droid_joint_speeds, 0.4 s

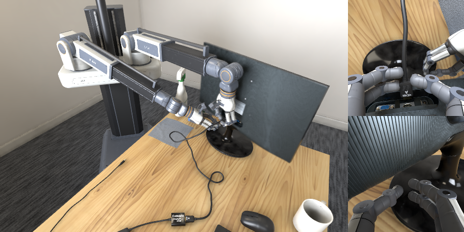R joints -49 71 243 68 -23 12, 525 513 35, 26 86 -44, 96 -29 1, 8, tips 0 -14 145, 12 12 147, -12 11 146. L joints 28 91 251 -4 -95 -14, 622 491 129, -9 3 -100, -97 -24 8, 11, tips 0 15 129, 12 -12 129, -12 -15 130. Torso joints 596. Camera 1268 141 680, -79 16 -59, 20 98 -1

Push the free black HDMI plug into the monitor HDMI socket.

[0.00, 0.00, 0.000, 0.00, 0.00, 0.00, 0.91, 0.000, 0.000, 0.000, 0.000, 0.000, 0.000, 0.000, 0.005, 0.002, 0.05, 0.01, 0.002, 0.00, 0.00, -0.02, 1.00, 0.000, 0.000, 0.000, 0.000, 0.000, 0.000, 0.000, 0.000, 0.000, 0.000]
